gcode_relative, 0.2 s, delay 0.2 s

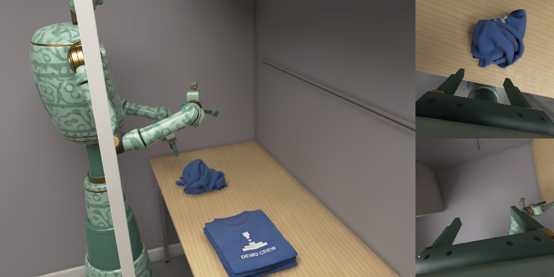R 427 -220 584, 33 94 0, -1 0 -100, 110. L 379 101 207, 21 -1 -98, 1 -100 1, 88. Base. Camera 47 -1685 1072, 25 88 -41, 95 -30 -4

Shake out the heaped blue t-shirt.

T1 G91 G1 X-0.2 Y-0.4 Z-17.5
T2 G91 G1 X-0.4 Y0.0 Z-17.4
